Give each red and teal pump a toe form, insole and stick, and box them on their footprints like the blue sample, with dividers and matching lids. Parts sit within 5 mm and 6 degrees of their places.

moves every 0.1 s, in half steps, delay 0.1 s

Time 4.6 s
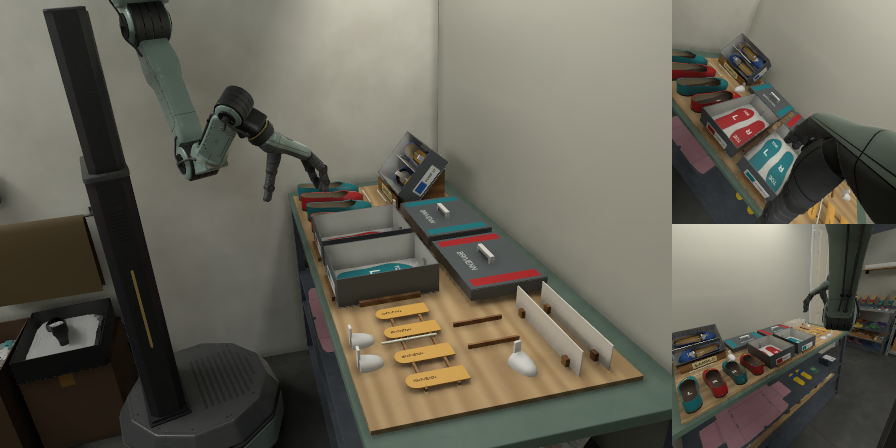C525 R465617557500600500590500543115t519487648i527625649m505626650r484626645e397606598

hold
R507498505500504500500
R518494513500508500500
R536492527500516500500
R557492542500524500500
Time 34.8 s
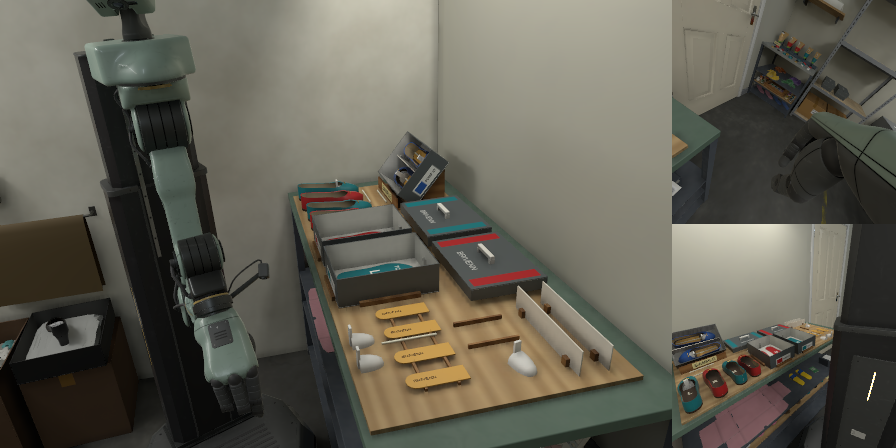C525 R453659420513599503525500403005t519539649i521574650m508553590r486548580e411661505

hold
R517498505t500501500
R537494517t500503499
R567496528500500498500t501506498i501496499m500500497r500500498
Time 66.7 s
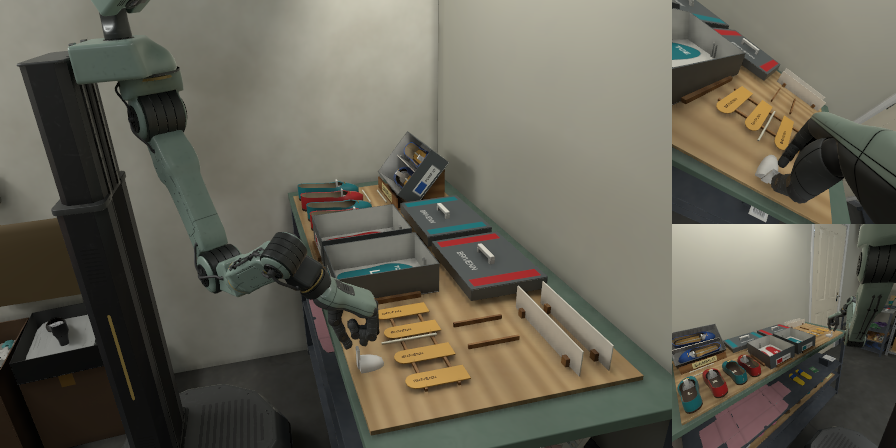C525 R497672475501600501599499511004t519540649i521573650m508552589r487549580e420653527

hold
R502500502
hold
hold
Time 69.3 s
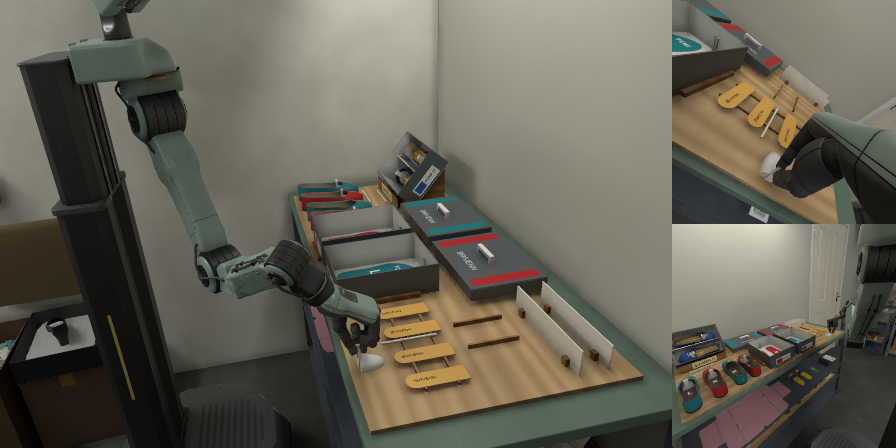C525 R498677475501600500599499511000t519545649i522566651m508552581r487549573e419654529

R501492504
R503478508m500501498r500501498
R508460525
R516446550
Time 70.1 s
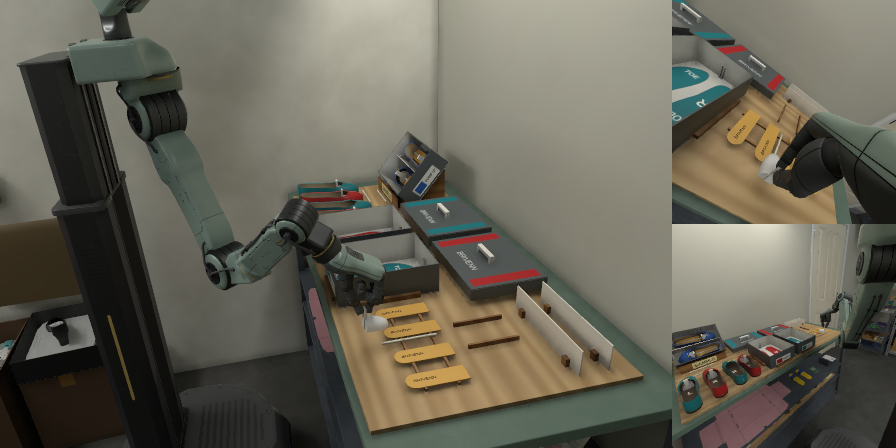C525 R504662495501600499599499511000t519546649i522566651m508553578r487550570e423655534

R525458622
R521458622
R519462625
R515470625
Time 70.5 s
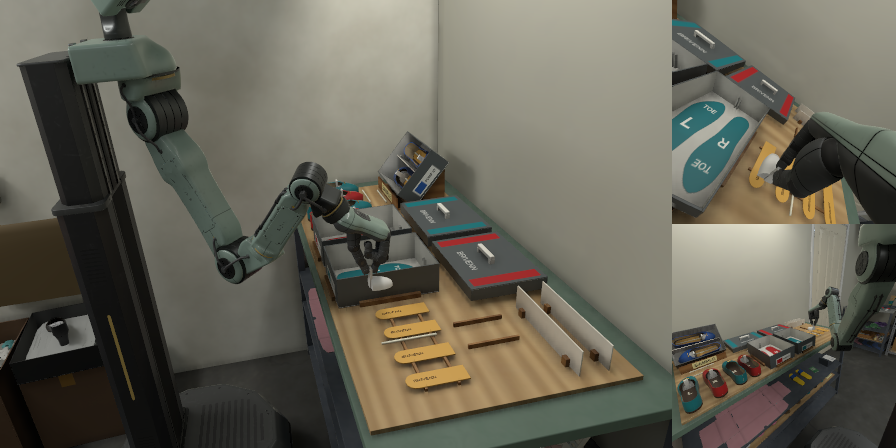C525 R509653522501600499599499511000t519546649i522566651m508553578r487550570e427657545

R513482627
R510492628
R508498630
R504500631
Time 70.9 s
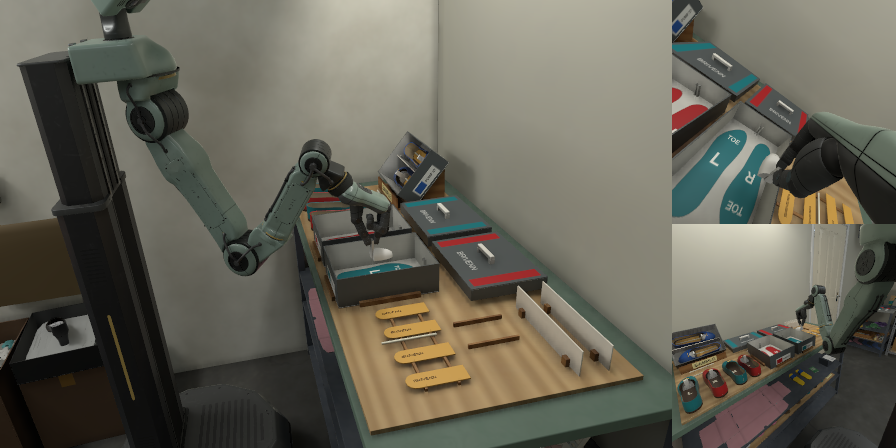C525 R512649554501600499599499511000t519546649i522566651m508553578r487550570e430659560

R500500632
R498500630
R496500630
R491500629
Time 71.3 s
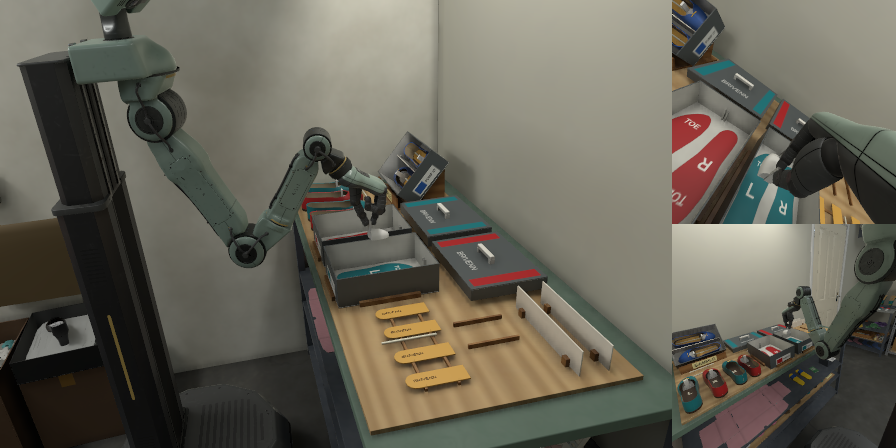C525 R512649580501600499599499511000t519546649i522566651m508553578r487550570e429660570

R487500629
R486500630
R483500628502500502500
R479500629
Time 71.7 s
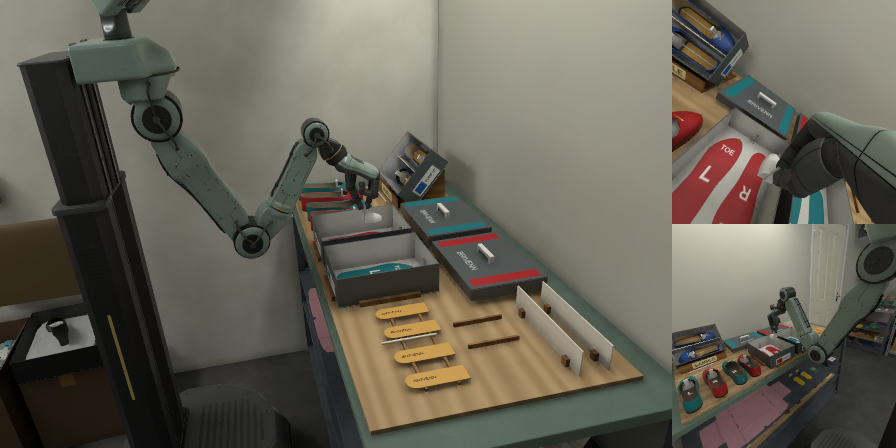C525 R508649612500600500599500511000t519546649i522566651m508553578r487550570e428659587

R477500629
R473502628
R471506626
R468514624
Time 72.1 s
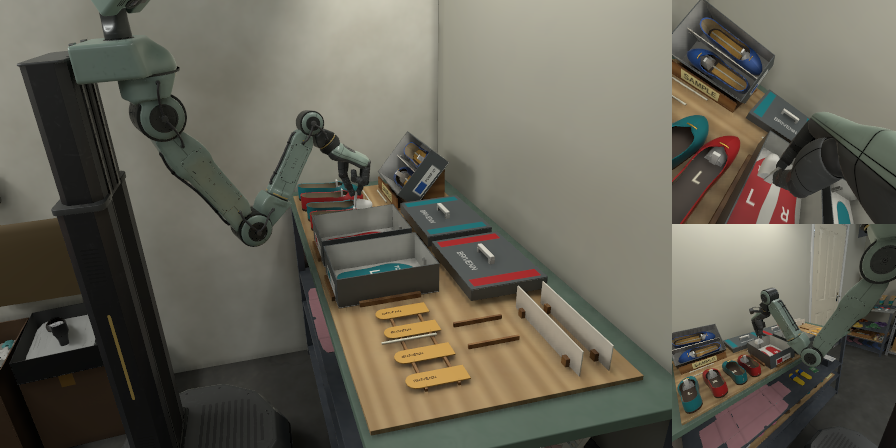C525 R504650637500600500599500511000t519546649i522566651m508553578r487550570e427657597

R464524623
R462530621
R463534613
R465540600
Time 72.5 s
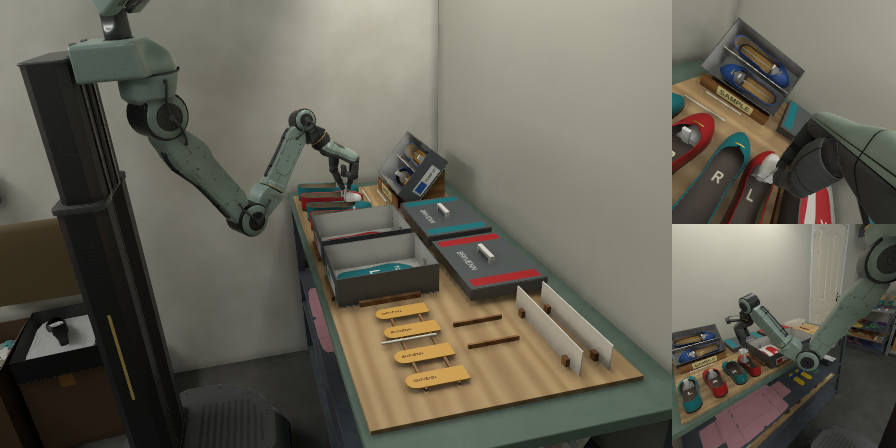C525 R496655664500600500599500511000t519546649i522566651m508553578r487550570e422655609

R471540577
R481532547
R491520522
R499510506
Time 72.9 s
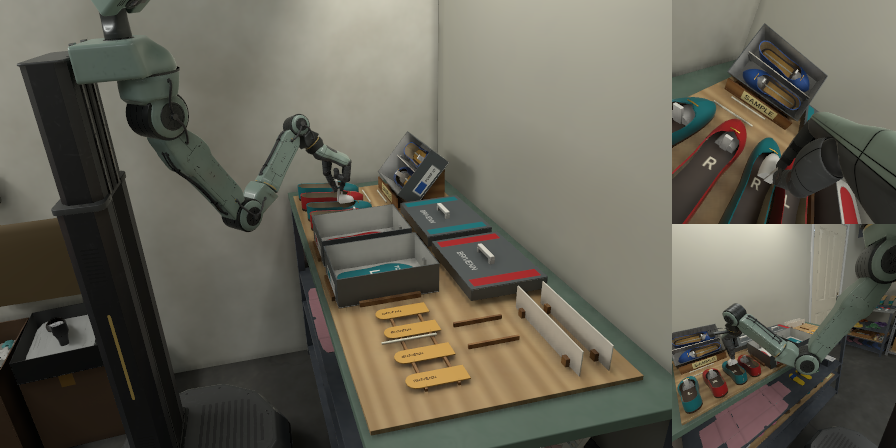C525 R490663679500600500599500511000t519546649i522566651m508553578r487550570e418654615

R500502500502500500500
hold
hold
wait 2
R500500498
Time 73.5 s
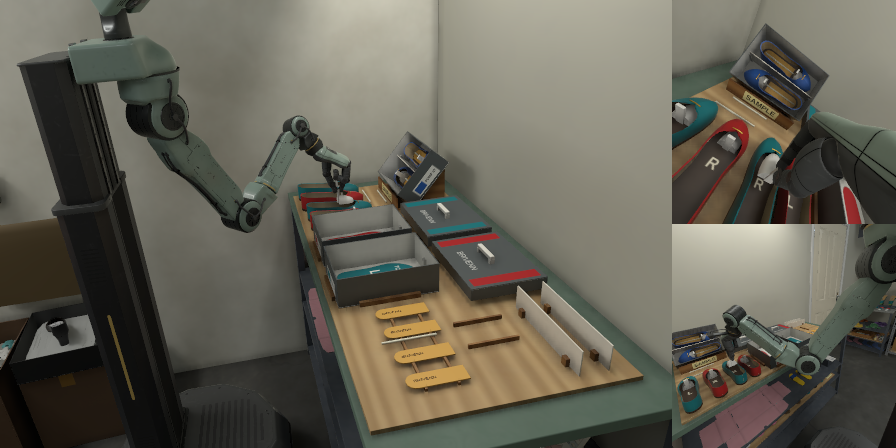C525 R490664679500600501599500511000t519546649i522566651m508553578r487550570e417655614

hold
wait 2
R498506500501504494500
R496514501500506490500
R494528501501504492500
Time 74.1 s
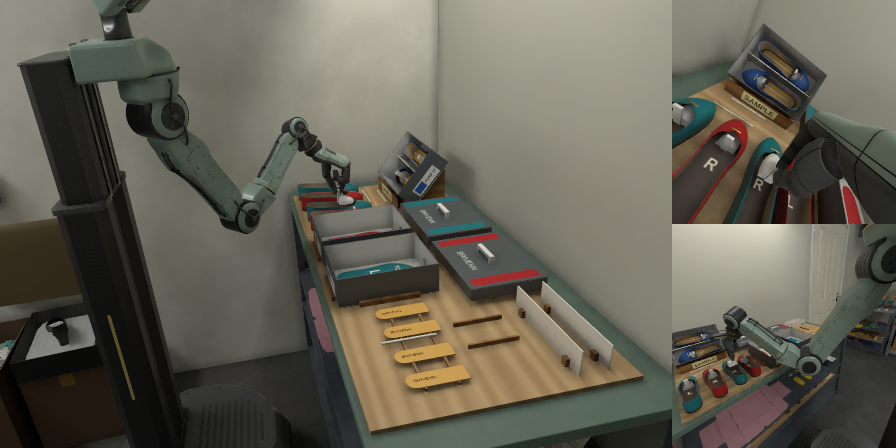C525 R490665679503600501600497509000t519546649i522566651m508553578r487550570e417655614

R498540500
R512540502
R523530505
R531514505
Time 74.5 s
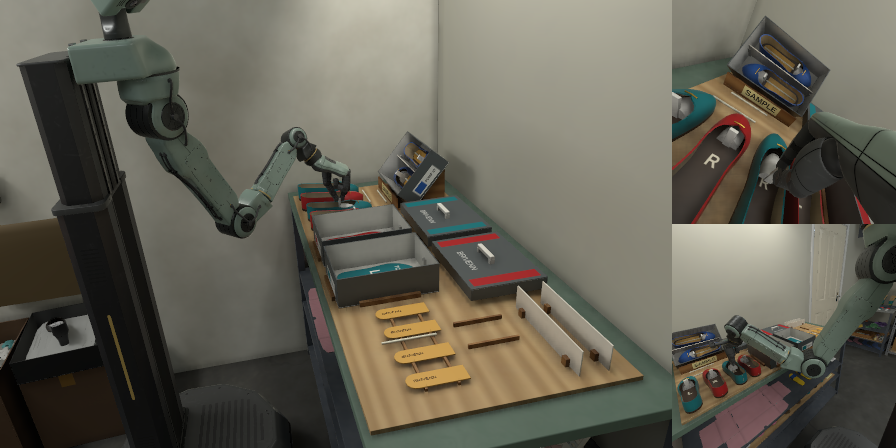C525 R492673680506600501600494508000t519546649i522566651m508553578r487550570e414657611

R535504507
R531502505
R523504503
R512502502
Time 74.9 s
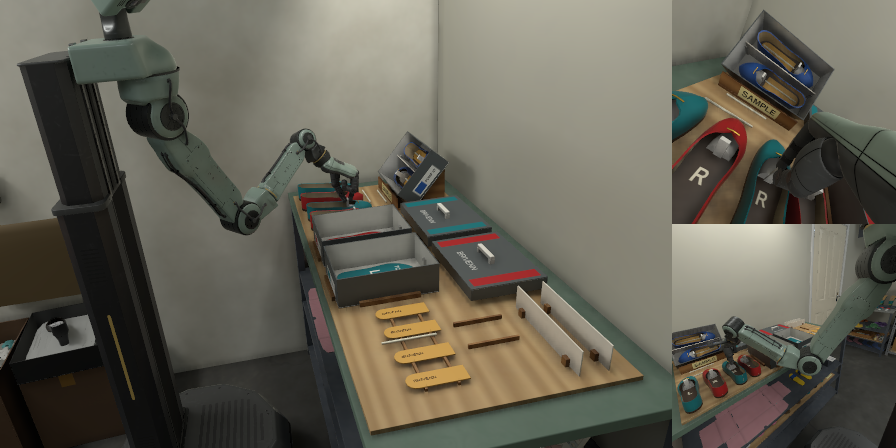C525 R498674681505600501600495508000t519546649i522566651m508553578r487550570e417656612

hold
hold
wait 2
Rt502505499i501494498r500501500
Rt500502499i500498499r500501500
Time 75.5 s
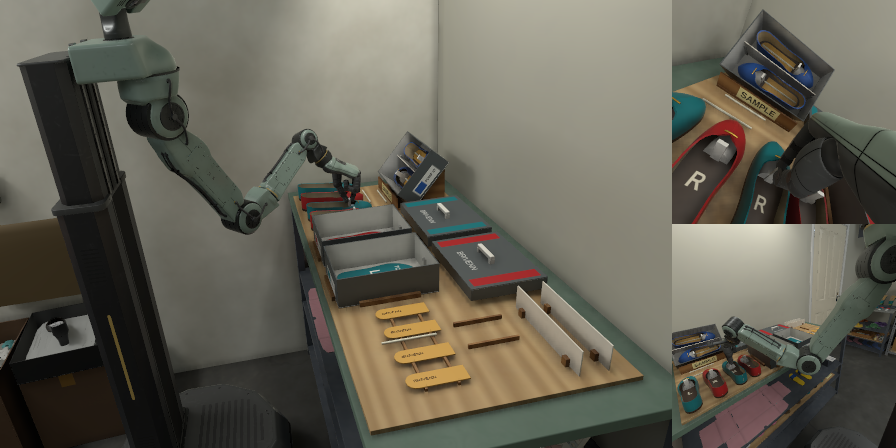C525 R499674681506600501600494508000t519546649i522566651m508553578r487550570e418655613

Rt500500499i500501500r500499500
Rt500499500r500499500
Ri500501500
Rt500499500i500501500
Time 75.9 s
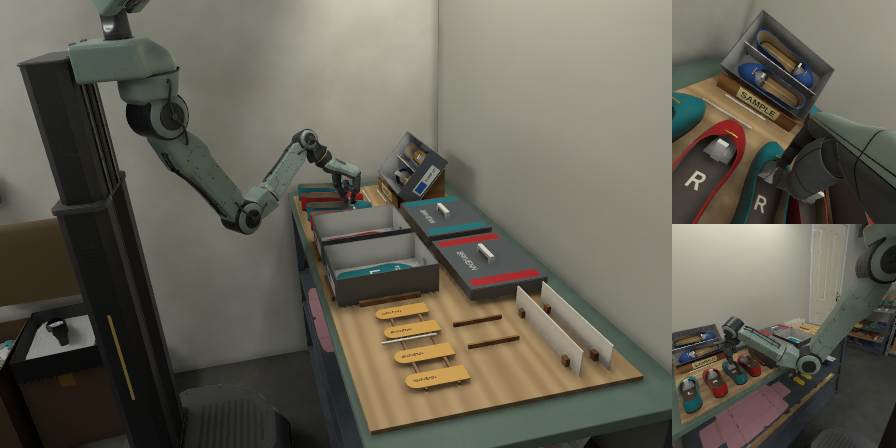C525 R499674681506600501599494508000t519544649i522567651m508553578r487550570e418655613

Rt500497500i499503500
Rt500494500i499506500m500500502r500499503
Rt500496500m500498505r500499506
Rt500499500m500497506r500499507
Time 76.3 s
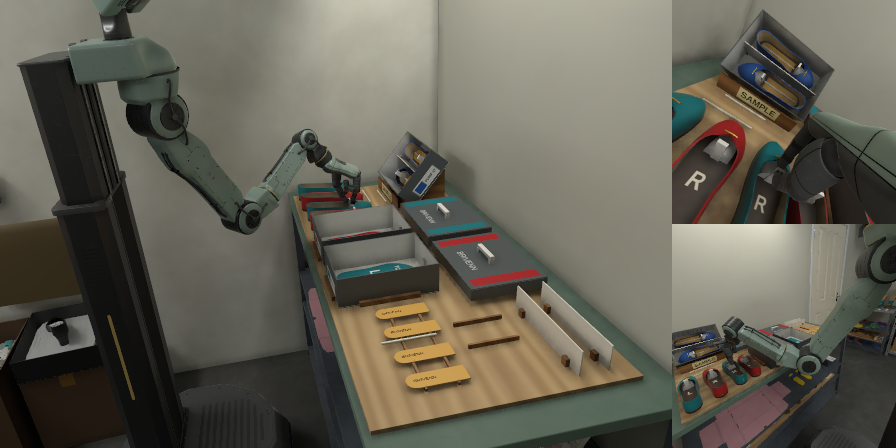C525 R499674681506600501599494508004t519540649i521572651m508553580r487549572e418655613

Ri500501500m500498505r500500506
Ri500500499m500500503r500500504
R500498500m500500503
R500490500m500500503
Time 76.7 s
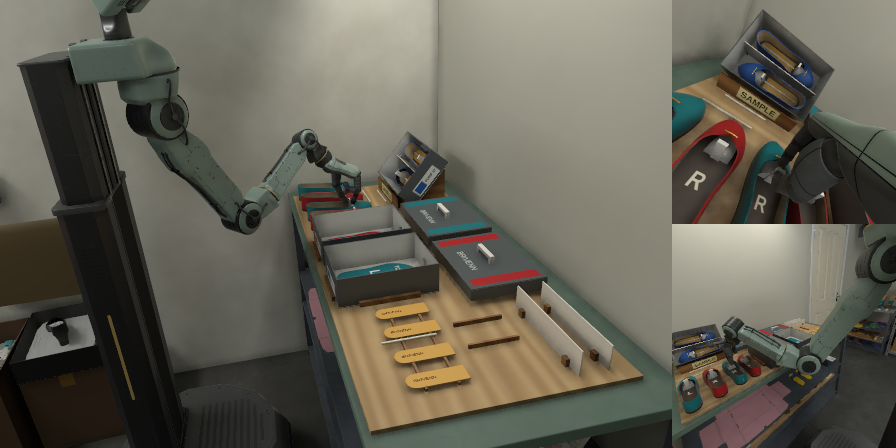C525 R499674681506600501599494508003t519540649i521573650m508551585r487549579e418655613

R500480500m500501502
R500474500m500501502
R500474500m500501501
R500484500m500501501
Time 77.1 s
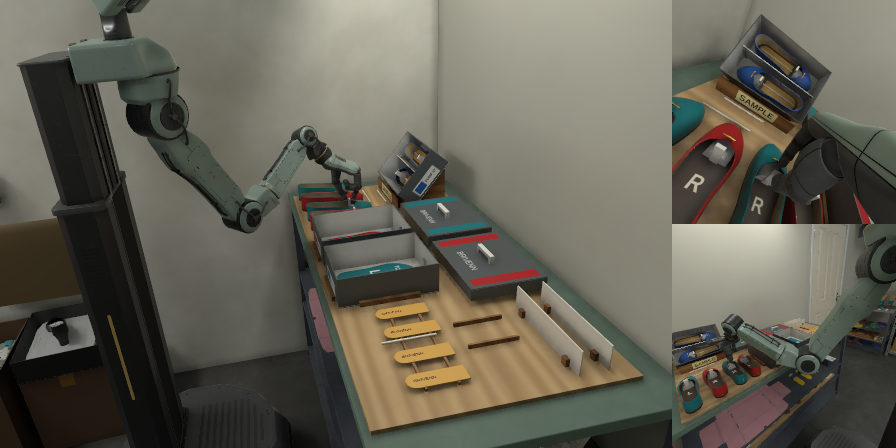C525 R499670681506600501599494508004t519540649i521573650m508551588r487549579e419655614

R500494500
hold
hold
Rt500498500i500502501
Rt500488502i499515503
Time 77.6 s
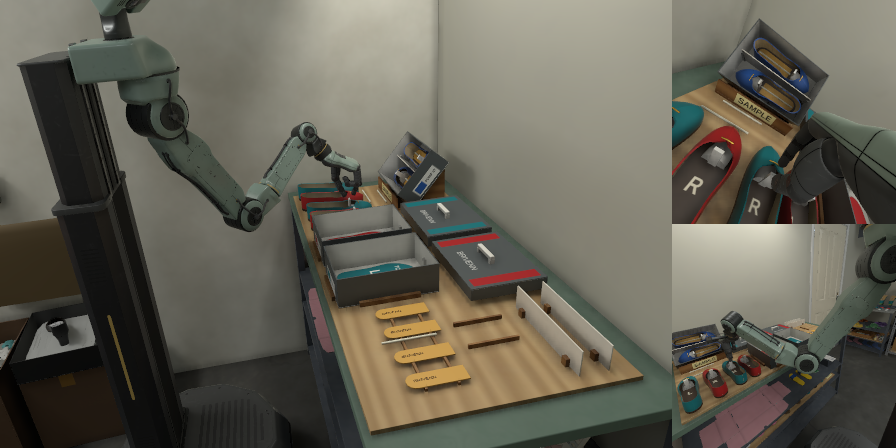C525 R499668681506600501599494508004t519540649i521573650m508552589r487549579e419654614

Rt500469503i498533503
Rt501460500i499543498
Rt500462496i500534495
Rt500476496
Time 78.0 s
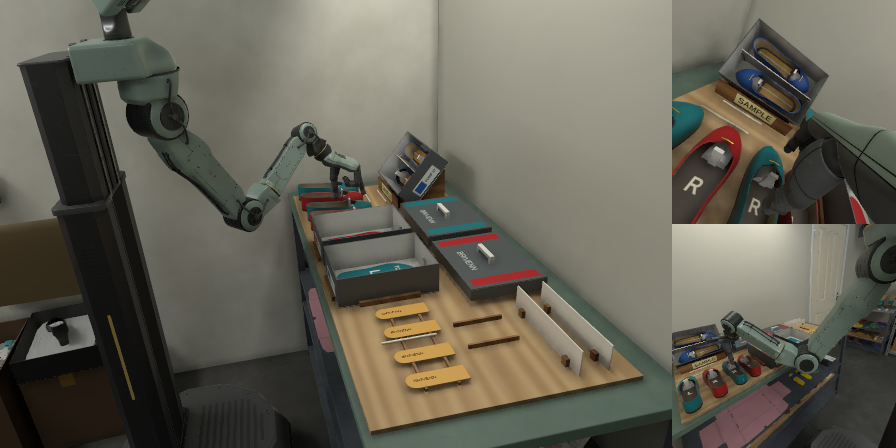C525 R499668681506600501599494508068t520498650i519618651m508552589r487549579e419654614

hold
hold
hold
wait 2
R502494486500504500500t500508502i500492502
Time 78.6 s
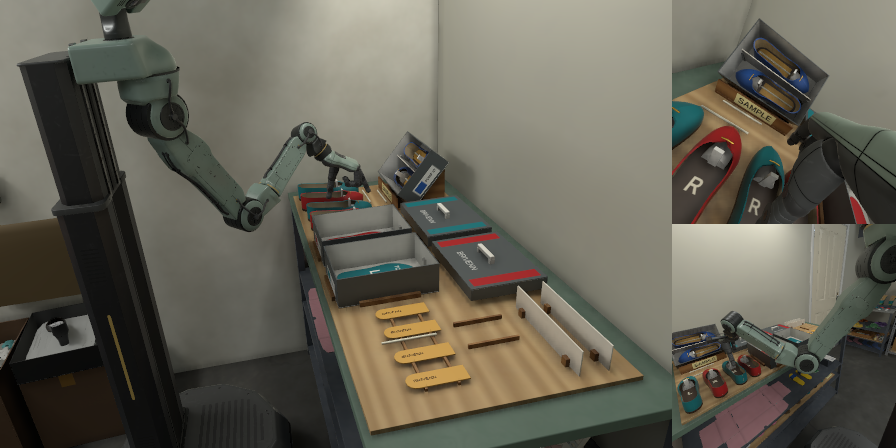C525 R499668681506600501600494508083t519487647i520625648m508552589r487549579e419654614

R505486467500508500500t500511502i500489502
R511476440500512500500t500513501i500488501
R518470416500516500500t500511500i500490500
R520468396500518500500t500509499i500490499
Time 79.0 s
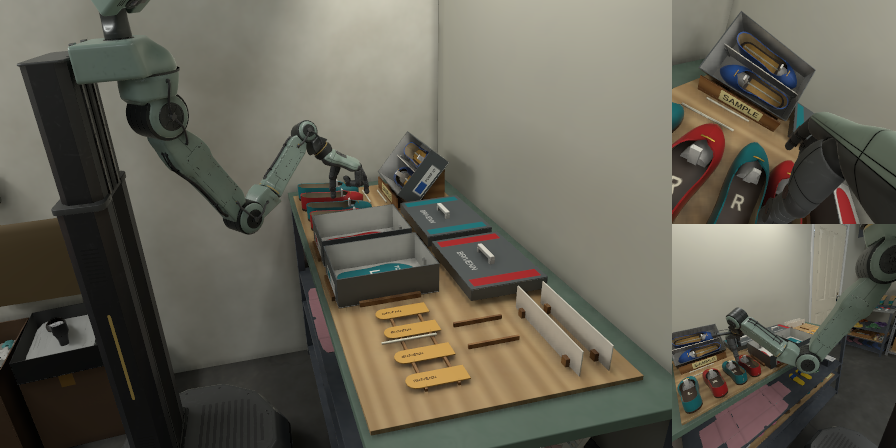C525 R501664671506600501600494501063t520500649i520612650m508552589r487549579e419655612

R523472383498522502500t500509499i500490497
R524476379498524502500t500508498i500490492
R526484379498524502500t500509491i501491487
R526492377498524502500t502510484i502491484
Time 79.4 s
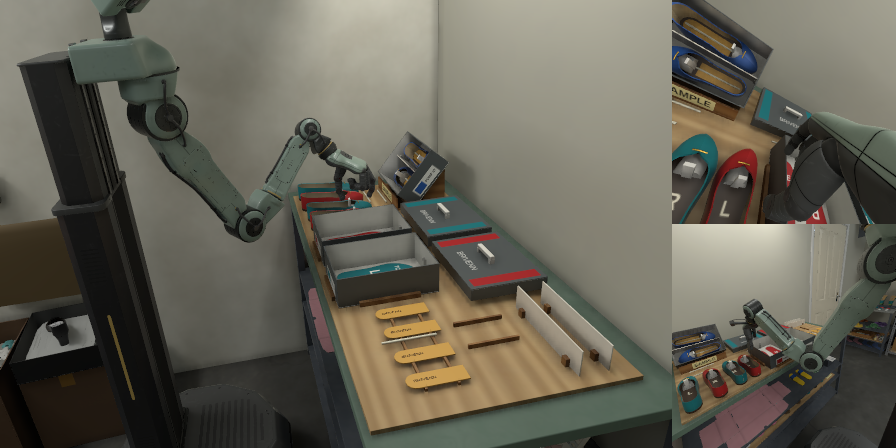C525 R506658643505600501598495483041t520514646i520595641m508552589r487549579e422658602

R525496375498524500500t502509483i501496492
R523498375498524500500t501504490i501498495
R524500377498524500500t500502498i500499499
R524500377498524502500t500503501i501496499m500500497r500500498
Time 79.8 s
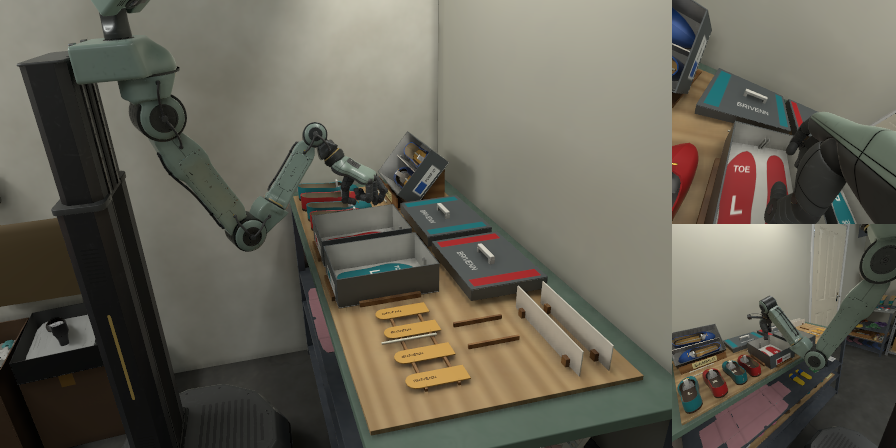C525 R511658619505600500594496467030t522522630i522590631m508552589r487549579e423660594

R526500377498524502500t500500501i499500500m499500500r500500501
R526500377498524500500t500501500i500499499m500500499r500500499
R524500377498524500500t500499497i500501499m500500502r500500501
R524500377498524500500
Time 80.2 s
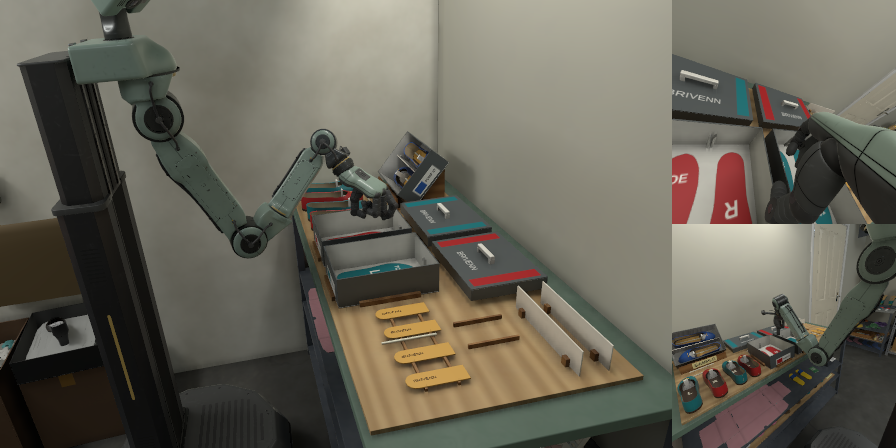C525 R517658588503600499586497449028t522523630i522588630m508552589r487549579e426660583

R526500377498524500500i500501500
R526500377500524500500
R526500379500524500500
R526500377498524500500
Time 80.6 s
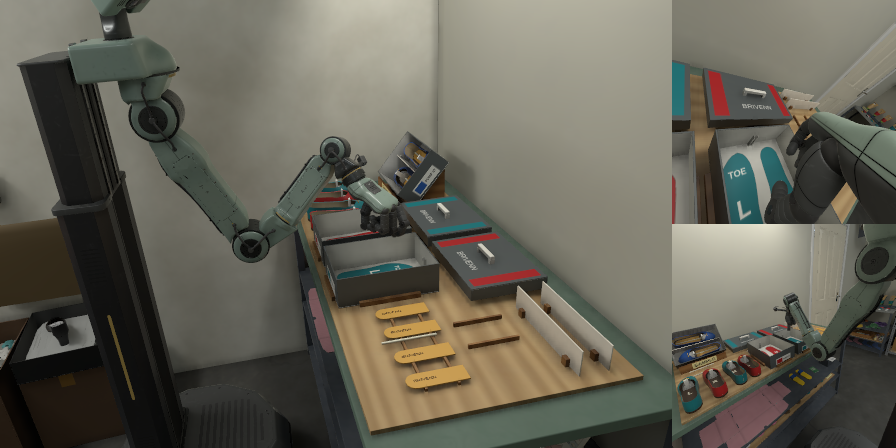C525 R521658565502600500577498436029t522523628i522589630m508552590r487549579e430659577

R524502377498524500500
R524502377498524500500
R526500377498524498500
R526506379500524498500
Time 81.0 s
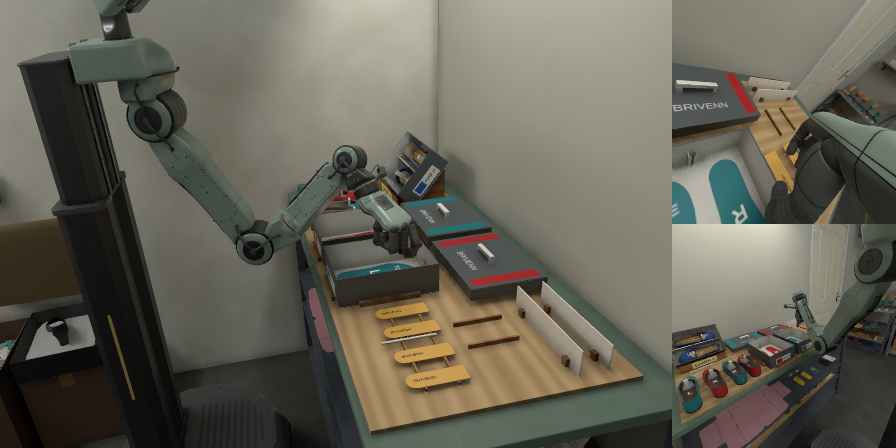C525 R527658534501600499562499422029t522523628i522589630m508552590r487549579e437655565

R526512379500524500500
R524522381498524500500
R524532381498524500500
R525536383498522498500
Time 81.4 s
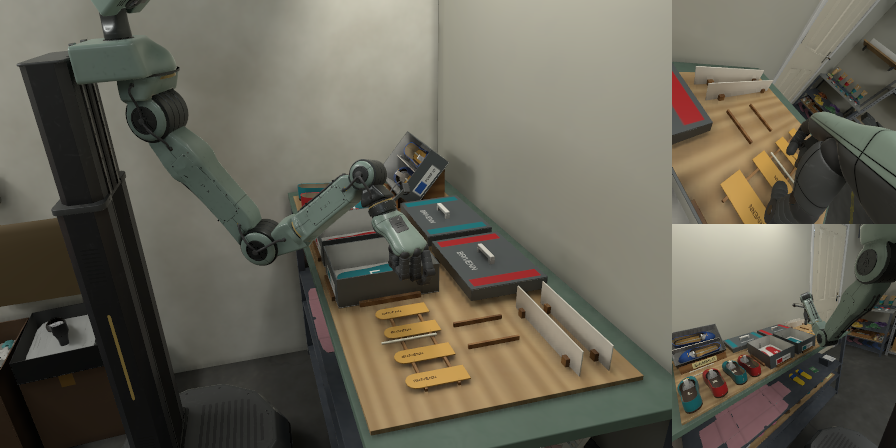C525 R531662511500600500549500413029t522523628i522589630m508552590r487549579e442651557

R525534383498522498500
R525536383500524498500
R525536383500522498500
R524534393498520498500
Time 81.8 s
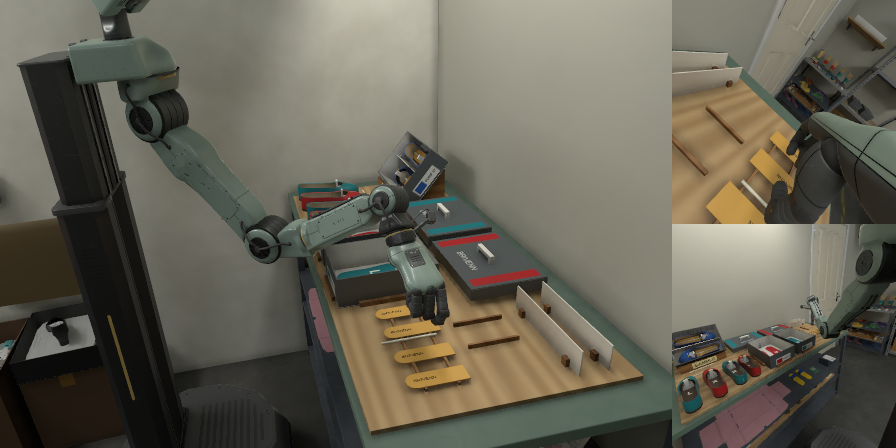C525 R536670485500600501533501406029t522523628i522589630m508552590r487549579e447644546

R522530404498520498500
R518536420498516498500
R513548441498512498500
R509552464
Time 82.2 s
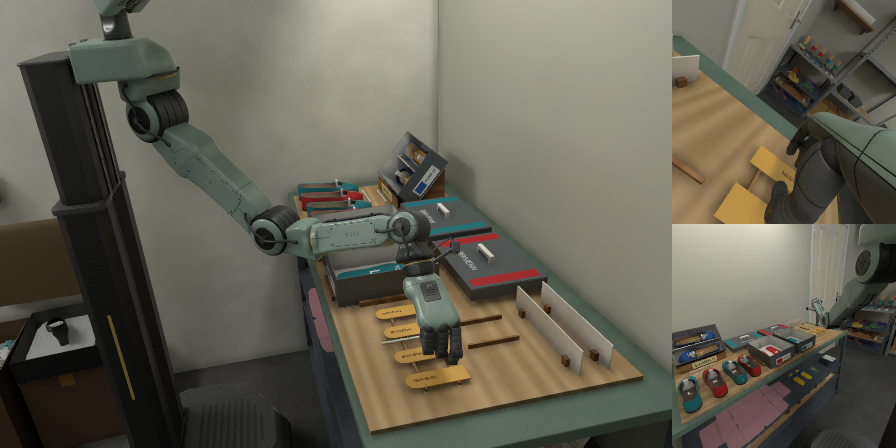C525 R540680464500600501520501402029t522523628i522589630m508552590r487549579e455632534

R505546483498502498500
R504530497
hold
hold
